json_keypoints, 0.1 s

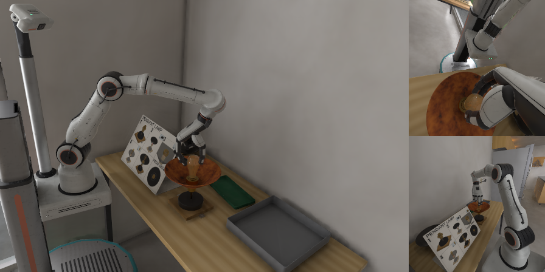R 513 -258 254, 18 -15 -97, -73 65 -23, 51, tips 27 29 177, 34 100 178, 8 102 178, -14 59 80, -31 59 73. Camera -58 -1252 905, 48 77 -42, 86 -50 8
{"arm": {"points": [491.5, -240.6, 370.7, 538.6, -281.2, 262.1, 487.1, -235.1, 245.7], "thumb": [27.2, 28.7, 176.9], "index": [33.7, 99.8, 177.9], "middle": [8.1, 102.3, 177.5], "ring": [-14.0, 59.1, 80.4], "little": [-31.1, 59.2, 72.9]}}

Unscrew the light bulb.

{"arm": {"points": [486.8, -251.7, 369.9, 539.3, -266.9, 259.4, 486.9, -251.6, 246.6], "thumb": [20.9, 46.8, 172.8], "index": [32.7, 90.3, 175.9], "middle": [8.7, 94.1, 175.3], "ring": [-14.8, 60.6, 79.1], "little": [-30.9, 59.8, 72.4]}}
